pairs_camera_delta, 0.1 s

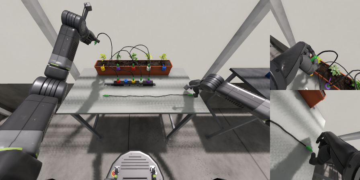R 413 16 647, 28 64 71, 4 -75 66, 25, tips 17 19 106, 17 74 107, 6 44 74, -10 40 66, -21 39 60. L -255 -323 606, 40 14 90, 77 48 -42, 2, tips 19 -34 106, 19 -56 107, 6 -45 62, -10 -43 56, -22 -42 51. Base. Head 0 45. Camera 533, 0 -66 -75

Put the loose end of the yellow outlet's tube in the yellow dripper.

R: position x=-1 y=+0 z=+0 rotation rx=+0.0 ry=+0.1 rz=-0.1 grip=+1 thumb thumb_x=+0 thumb_y=+0 thumb_z=+0 index index_x=+0 index_y=+0 index_z=+0 middle middle_x=+0 middle_y=+0 middle_z=+1 little little_x=+0 little_y=+0 little_z=+0 | L: position x=-3 y=+22 z=+18 rotation rx=+7.4 ry=+4.6 rz=-4.1 grip=-2 thumb thumb_x=+1 thumb_y=-12 thumb_z=-5 index index_x=+4 index_y=+15 index_z=-11 middle middle_x=+0 middle_y=+0 middle_z=+0 ring ring_x=+0 ring_y=+0 ring_z=+0 little little_x=+1 little_y=+0 little_z=+0 | base forward=+0 left=+0 turn_left=+0.0
